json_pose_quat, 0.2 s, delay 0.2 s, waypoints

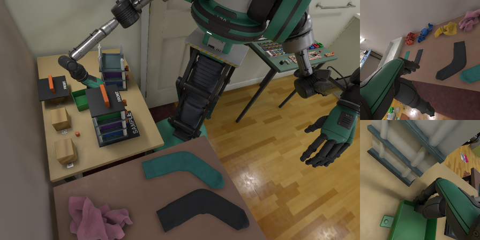R 387 -438 833, 13 -13 -98, -72 66 -18, 0, tips 14 39 125, 24 50 126, 6 55 125, -10 40 63, -22 39 57. L 380 430 1175, 0 0 -100, -100 0 0, 96, tips 15 12 123, 21 -106 124, 4 -106 126, -13 -107 122, -28 -104 102. Base. Camera 836 139 1599, -58 -14 -80, -45 87 18
{"right": {"position": [0.387, -0.438, 0.833], "rotation": [0.036, -0.401, 0.912, -0.085], "gripper": 0.000, "thumb": [0.014, 0.039, 0.125], "index": [0.024, 0.050, 0.126], "middle": [0.006, 0.055, 0.125], "ring": [-0.010, 0.040, 0.063], "little": [-0.022, 0.039, 0.057]}, "left": {"position": [0.380, 0.430, 1.175], "rotation": [0.001, -0.707, 0.707, 0.001], "gripper": 0.096, "thumb": [0.015, 0.012, 0.123], "index": [0.021, -0.106, 0.124], "middle": [0.004, -0.106, 0.126], "ring": [-0.013, -0.107, 0.122], "little": [-0.028, -0.104, 0.102]}, "base": [0.000, 0.000, 0.000]}

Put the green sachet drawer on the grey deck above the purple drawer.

{"right": {"position": [0.387, -0.438, 0.839], "rotation": [0.039, -0.400, 0.912, -0.089], "thumb": [0.017, 0.060, 0.117], "index": [0.022, 0.043, 0.123], "middle": [0.005, 0.048, 0.122], "ring": [-0.010, 0.040, 0.060], "little": [-0.021, 0.039, 0.056]}, "left": {"rotation": [0.000, -0.707, 0.707, 0.000]}, "base": [0.000, 0.000, 0.001]}
